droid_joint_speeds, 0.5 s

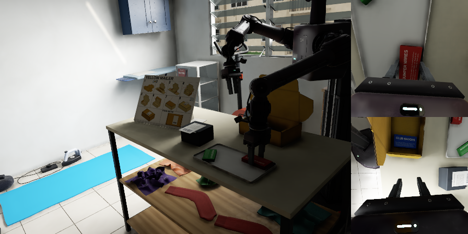R joints 114 4 -111 80 -60 34 35, 496 88 993, -8 25 -97, 68 72 13, 40. L joints 101 67 -125 73 -65 13 48, 487 508 824, 3 -4 -100, -76 -65 0, 54. Torso joints 700. Base. Camera 733 1446 1337, 5 -95 -32, -100 -3 -9

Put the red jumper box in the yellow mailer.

[0.00, 0.00, 0.00, 0.01, 0.00, 0.00, 0.00, 0.63, 0.08, 0.05, 0.02, 0.07, -0.07, -0.06, 0.00, 0.54, 0.000, 0.000, 0.000, 0.000]
